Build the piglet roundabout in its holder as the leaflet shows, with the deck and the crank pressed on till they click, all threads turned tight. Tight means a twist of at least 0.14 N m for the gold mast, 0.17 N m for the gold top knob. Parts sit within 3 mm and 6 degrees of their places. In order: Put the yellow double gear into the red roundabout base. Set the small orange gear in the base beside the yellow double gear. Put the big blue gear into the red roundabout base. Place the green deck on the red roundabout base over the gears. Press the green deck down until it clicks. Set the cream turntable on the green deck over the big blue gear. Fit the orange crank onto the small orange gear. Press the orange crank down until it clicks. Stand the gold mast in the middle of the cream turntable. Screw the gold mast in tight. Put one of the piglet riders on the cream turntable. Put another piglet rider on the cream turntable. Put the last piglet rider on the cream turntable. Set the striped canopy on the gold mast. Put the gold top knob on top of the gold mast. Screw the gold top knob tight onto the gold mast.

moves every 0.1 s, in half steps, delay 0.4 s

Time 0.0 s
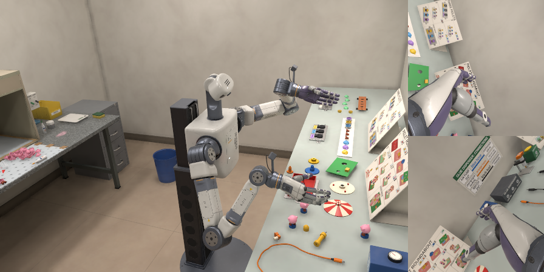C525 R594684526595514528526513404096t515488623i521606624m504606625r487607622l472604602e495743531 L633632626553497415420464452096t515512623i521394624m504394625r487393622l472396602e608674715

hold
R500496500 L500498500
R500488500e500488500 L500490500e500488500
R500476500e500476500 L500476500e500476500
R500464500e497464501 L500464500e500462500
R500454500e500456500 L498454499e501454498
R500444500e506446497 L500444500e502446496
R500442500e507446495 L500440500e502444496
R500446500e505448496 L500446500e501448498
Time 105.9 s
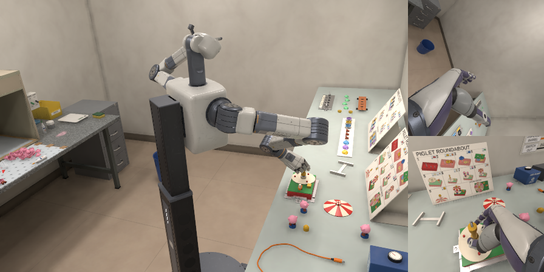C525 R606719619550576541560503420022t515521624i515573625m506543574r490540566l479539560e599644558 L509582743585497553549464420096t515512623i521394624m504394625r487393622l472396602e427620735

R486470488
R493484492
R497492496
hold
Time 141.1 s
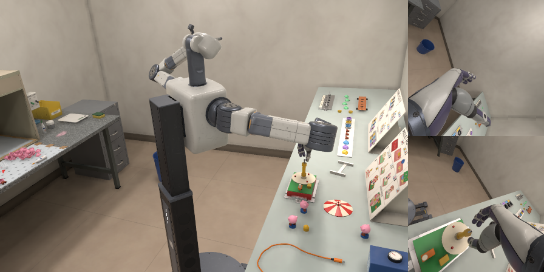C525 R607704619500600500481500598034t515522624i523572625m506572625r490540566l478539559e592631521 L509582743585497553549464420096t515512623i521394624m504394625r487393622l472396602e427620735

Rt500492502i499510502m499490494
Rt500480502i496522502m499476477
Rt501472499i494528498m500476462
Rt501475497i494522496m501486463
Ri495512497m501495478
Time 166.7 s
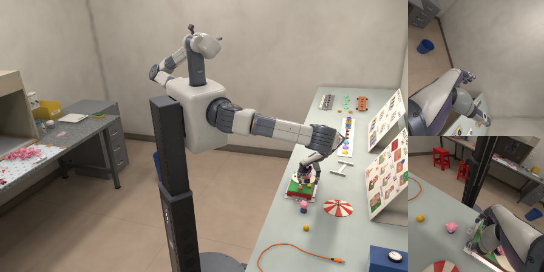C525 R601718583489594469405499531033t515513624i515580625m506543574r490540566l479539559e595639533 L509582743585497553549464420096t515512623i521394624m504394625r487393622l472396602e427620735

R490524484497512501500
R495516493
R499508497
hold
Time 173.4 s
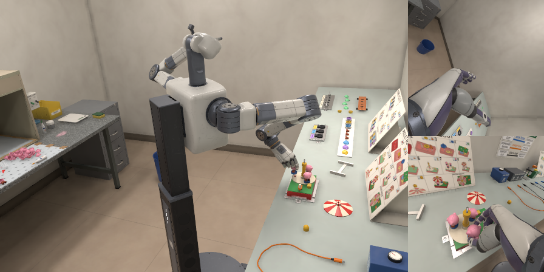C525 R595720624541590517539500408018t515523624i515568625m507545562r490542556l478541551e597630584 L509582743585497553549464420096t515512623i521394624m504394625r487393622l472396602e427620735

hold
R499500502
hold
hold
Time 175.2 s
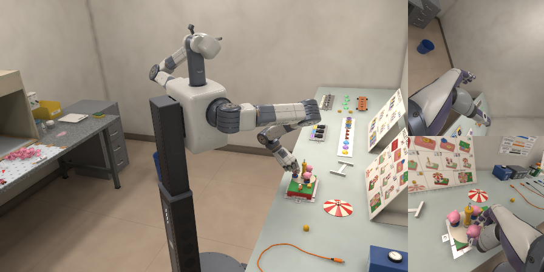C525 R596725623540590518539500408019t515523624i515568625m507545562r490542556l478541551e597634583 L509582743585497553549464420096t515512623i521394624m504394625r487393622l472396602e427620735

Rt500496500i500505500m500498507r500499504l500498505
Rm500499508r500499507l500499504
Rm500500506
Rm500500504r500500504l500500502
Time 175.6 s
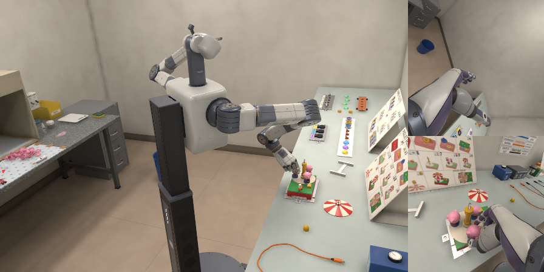C525 R596725623540590518539500408024t515520624i515572625m507545562r490542556l478541551e597634583 L509582743585497553549464420096t515512623i521394624m504394625r487393622l472396602e427620735

Rm500500503
Rr500500502l500500502
hold
Rl501500502
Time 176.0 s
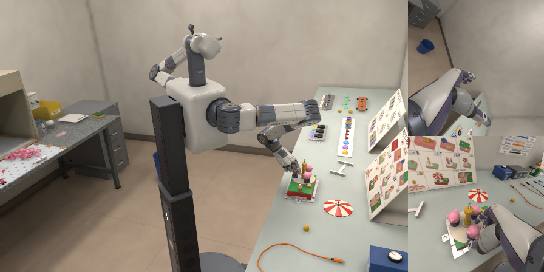C525 R596725623540590518539500408029t515516624i515577625m507543571r490540563l478540556e597634583 L509582743585497553549464420096t515512623i521394624m504394625r487393622l472396602e427620735

R498488499l501499502
R496468498
R495452488t501503500i501497500
R494446472t501507499i501493499m500500499r500500499l500500499
R494460443500502500500t500502500i500498500m499500500r499500500l500500499
R496482408501504498500t500505499i500495499m500500499r500500499
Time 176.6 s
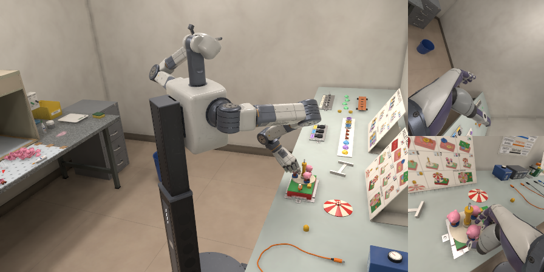C525 R596724623540590518539500408029t515516624i515577625m507543574r490540566l479539559e597634583 L509582743585497553549464420096t515512623i521394624m504394625r487393622l472396602e427620735

R506504381500508496500t499500500i500499500m500500501r500500501l500500501
R519514365500508496500t500505499i500495499m500500499r500500499l500500499
R535516369502508496500t500499501i500502501m500500501r500500501l500500501
R553516372502508496500e495502355
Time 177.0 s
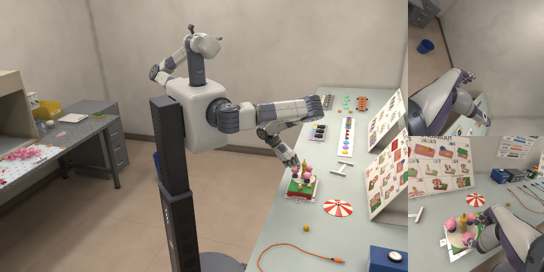C525 R595715619540590518539501408023t515520624i515572625m506543574r490540566l479539559e599628578 L509582743585497553549464420096t515512623i521394624m504394625r487393622l472396602e427620735

R572516384502508496500e481518343
R589518395500508496500e468528346
R599518410500506496500e460530366
R603518423500506496500e463522399
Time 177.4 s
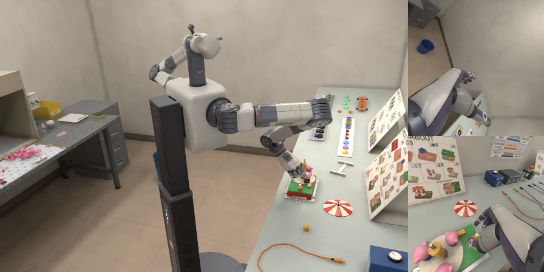C525 R598717595543589517535500406019t515523624i515570625m506543573r490540565l478539559e601626559 L509582743585497553549464420096t515512623i521394624m504394625r487393622l472396602e427620735

R582522446e471524435
R549528471e484528471
R521528491500502500500
R505520498
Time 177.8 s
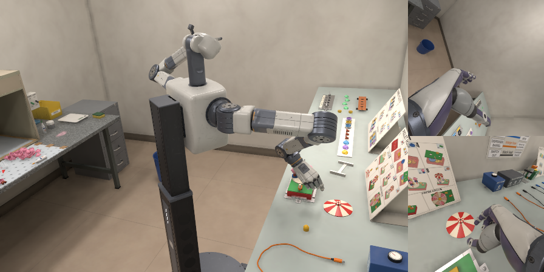C525 R614720575546587515531501405023t515521625i515573626m506543574r490540566l478539560e596630531 L509582743585497553549464420096t515512623i521394624m504394625r487393622l472396602e427620735

R502510501
R499504502
hold
hold
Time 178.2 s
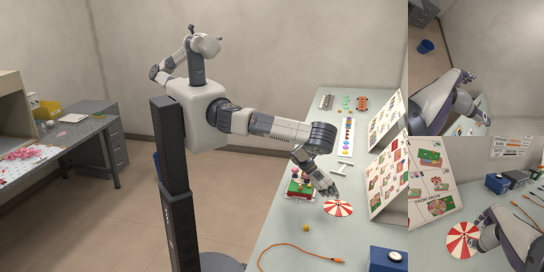C525 R625725568547587514529500404023t515521625i515573626m506543574r490540566l478539560e592634522 L509582743585497553549464420096t515512623i521394624m504394625r487393622l472396602e427620735

hold
hold
R512518504
R521536507499498497500
R528546508
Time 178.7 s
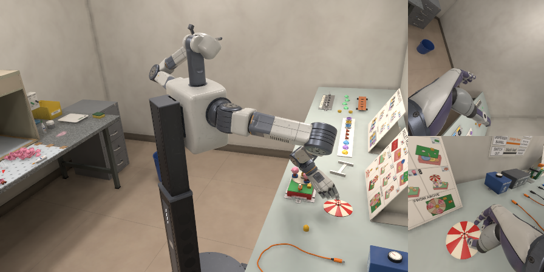C525 R625726568547587514528500404023t515521625i515573626m506543574r490540566l478539560e592635523 L509582743585497553549464420096t515512623i521394624m504394625r487393622l472396602e427620735

R525544509
R523538508
R520532506
R512520502
hold
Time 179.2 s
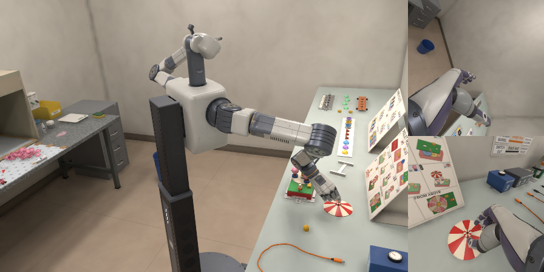C525 R628731569548587514529500404023t515521625i515573626m506543574r490540566l478539560e593638526 L509582743585497553549464420096t515512623i521394624m504394625r487393622l472396602e427620735

hold
Rt500506500i500494500
hold
Rt500506500i500493500
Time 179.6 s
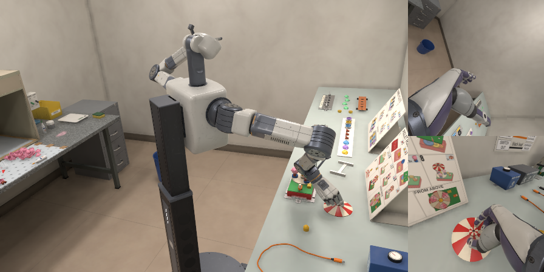C525 R632738570548587514529500404023t515521625i515573626m506543574r490540566l478539560e594641530 L509582743585497553549464420096t515512623i521394624m504394625r487393622l472396602e427620735

Rt500505500i500494500
Rt500505500i500494500
Rt500505500i500493500
Rt500503499i500495498r500500499l501500499
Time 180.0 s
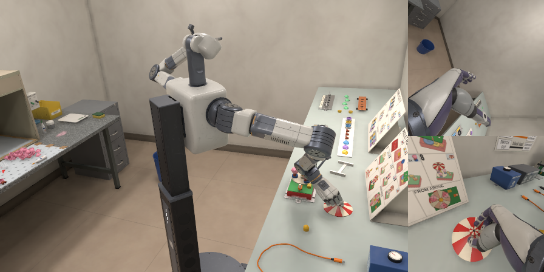C525 R632738570548587514529500404016t515525625i515569626m506543574r490540566l478539560e594641530 L509582743585497553549464420096t515512623i521394624m504394625r487393622l472396602e427620735

Rt500507498i501491497m500500498r500500497l501500498
Rt501512496i502488496m500500497l501500497
Rt501513496m500500497r500500497
Rt501513496i502488496m500500497r500500497l501500497
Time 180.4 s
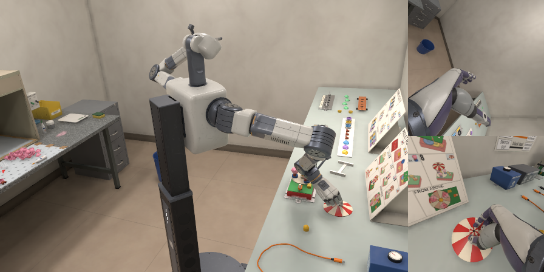C525 R632738570548587514529500404010t515529625i515564627m506543574r490540566l478539560e594641530 L509582743585497553549464420096t515512623i521394624m504394625r487393622l472396602e427620735

Rm500500497r500500497
Rt501512497i502487496m500500497r500500497l500500498
Rm500500497r500500497l500500498
hold
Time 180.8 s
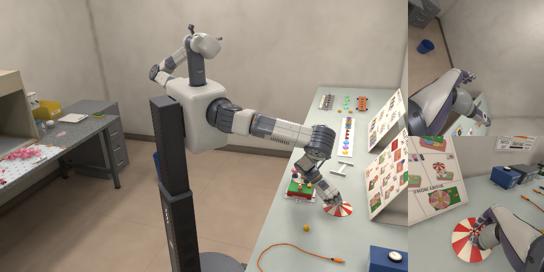C525 R632738570548587514529500404009t515529624i515562626m507544572r490540563l479539557e594641530 L509582743585497553549464420096t515512623i521394624m504394625r487393622l472396602e427620735

Rm500500497r500501497l500501498
R499490502
R499470502m500500497
R497446505500502500500r499501499l500501499
R494428512500504500500
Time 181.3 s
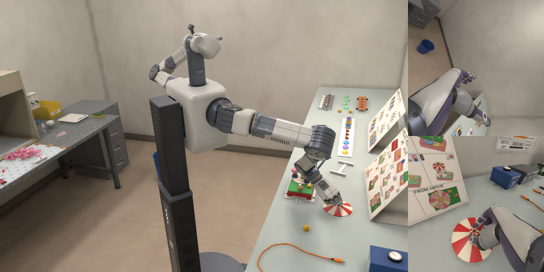C525 R632738570548587514529500404009t515529624i515562625m507544567r490540559l479539553e594641530 L509582743585497553549464420096t515512623i521394624m504394625r487393622l472396602e427620735

R488412523500508500500m500501499r500501499l500501499e504458493
R482394534500512500500e506454501
R479380543500514500500e510448512
R476374546500516500500r499502499
